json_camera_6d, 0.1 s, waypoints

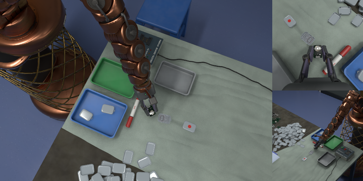R 62 80 883, 28 75 60, -89 44 -14, 26. Camera 910, -1 -31 -95
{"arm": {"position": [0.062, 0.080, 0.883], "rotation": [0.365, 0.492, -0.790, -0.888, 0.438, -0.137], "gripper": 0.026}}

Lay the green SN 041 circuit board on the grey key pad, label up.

{"arm": {"position": [0.062, 0.087, 0.881], "rotation": [0.556, 0.362, -0.748, -0.715, 0.668, -0.207], "gripper": 0.024}}
